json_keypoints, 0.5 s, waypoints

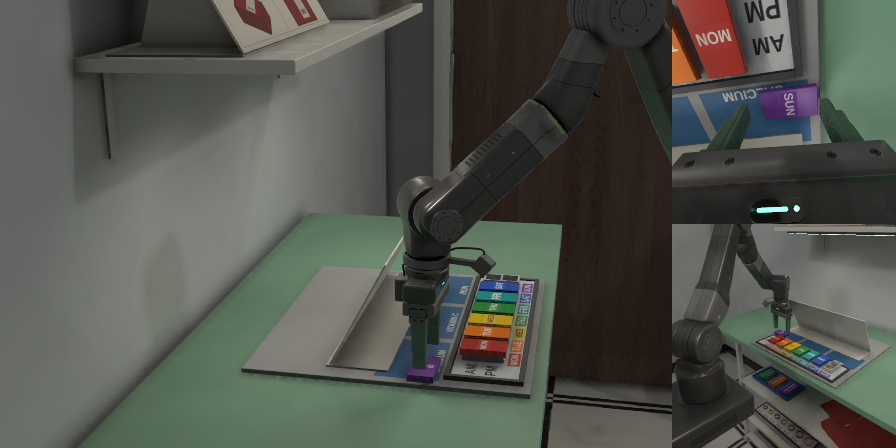R 551 149 45, 0 0 -100, 6 100 0, 79. Base. Camera 350 1448 645, 24 -93 -29, -97 -24 -3
{"arm": {"points": [550.7, 149.6, 165.4, 548.0, 99.6, 45.5, 554.4, 198.6, 45.2]}, "base": [0.0, 0.0, 0.000]}

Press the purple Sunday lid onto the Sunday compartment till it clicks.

{"arm": {"points": [553.4, 155.4, 163.4, 552.1, 106.3, 43.2, 555.0, 205.5, 43.6]}}
